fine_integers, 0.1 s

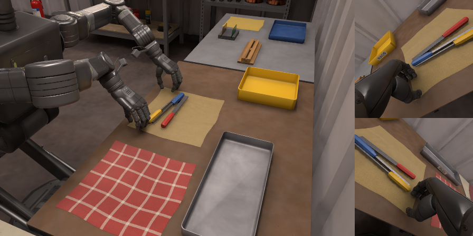R 397 92 22, 1 0 -100, 100 -5 1, 36, tips 15 22 124, 21 72 125, 3 73 126, -13 73 122, -28 75 109. L 410 346 22, 0 0 -100, -100 5 0, 36, tips 15 -21 125, 21 -72 126, 4 -73 125, -12 -73 122, -28 -75 109. Base. Camera 801 -596 607, -28 76 -59, 94 35 0
39720,9177,2222,22703,21617,34,3580,1523,2160,12429,2086,7217,12549,350,7263,12562,-1282,7261,12199,-2794,7484,10936,41005,34595,2214,-21596,22750,8,3602,1469,-2131,12466,2075,-7204,12593,429,-7262,12523,-1247,-7275,12183,-2790,-7475,10930,0,0,0

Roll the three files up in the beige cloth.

39684,9115,950,22719,21612,58,3584,1535,2135,12431,2083,7267,12547,352,7270,12558,-1280,7267,12195,-2789,7503,10936,40968,34534,924,-21591,22749,-7,3611,1484,-2122,12465,2072,-7209,12591,432,-7268,12520,-1244,-7333,12115,-2785,-7493,10929,7,3,1
